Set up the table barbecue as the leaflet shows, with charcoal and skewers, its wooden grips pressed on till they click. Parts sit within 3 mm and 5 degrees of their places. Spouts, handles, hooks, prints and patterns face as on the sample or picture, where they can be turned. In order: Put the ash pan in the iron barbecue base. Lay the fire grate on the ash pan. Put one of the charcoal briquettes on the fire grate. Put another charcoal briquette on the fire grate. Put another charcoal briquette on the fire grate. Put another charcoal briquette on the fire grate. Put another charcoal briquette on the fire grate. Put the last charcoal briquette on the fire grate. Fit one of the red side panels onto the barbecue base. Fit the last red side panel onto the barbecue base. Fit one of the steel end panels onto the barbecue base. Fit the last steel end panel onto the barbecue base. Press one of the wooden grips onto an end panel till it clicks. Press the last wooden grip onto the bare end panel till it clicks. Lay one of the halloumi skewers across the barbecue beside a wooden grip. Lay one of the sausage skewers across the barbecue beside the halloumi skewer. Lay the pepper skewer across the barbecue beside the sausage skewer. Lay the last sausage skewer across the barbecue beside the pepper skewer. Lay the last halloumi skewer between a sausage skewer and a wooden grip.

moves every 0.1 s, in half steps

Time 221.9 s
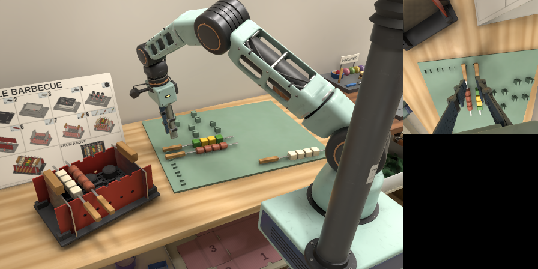C532 R473658508516598508455500589029e507552435

R520544552501528502500
R514538533501520502500
R505528515
R499514504502502499500
R501506502
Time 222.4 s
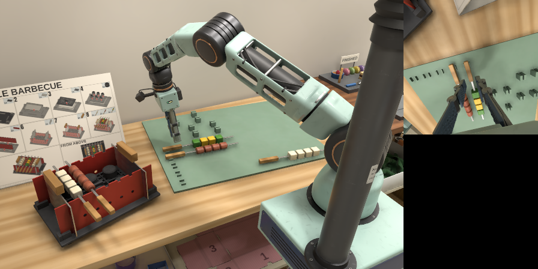C532 R475666515517598506466500594029e506562443

hold
hold
R501510497
R502522499
R502534499
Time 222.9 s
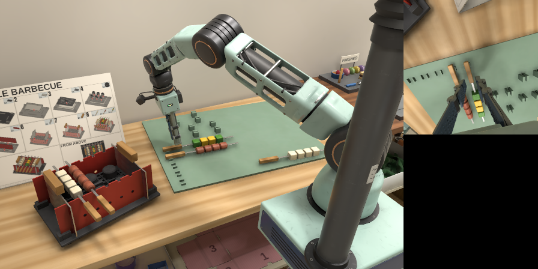C532 R475669515517598506466500594029e506563443

R500540500
R500534500
R502526499
R501512502
R500504500
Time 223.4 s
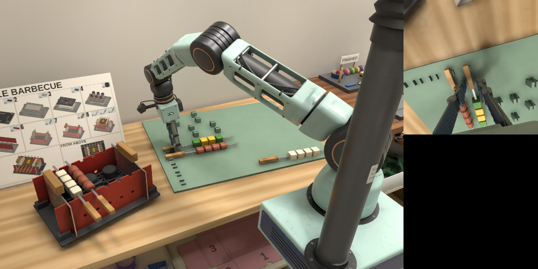C532 R475676515517598506466500594029e505567444

R500500500
R500500500500500500472
hold
hold
hold
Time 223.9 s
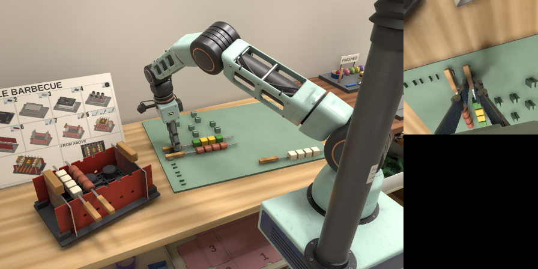C532 R476676515517598506466500594014e505567444

hold
hold
hold
hold
R500488500
R500470500
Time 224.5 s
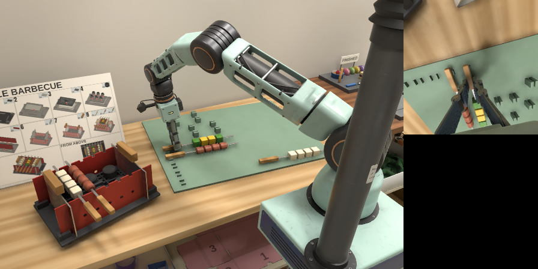C532 R476675515517598506466500594013e505566444

R500442500
R499420498500498500500
R496406489500492500500
R492406475499486498500
R483424457499476498500
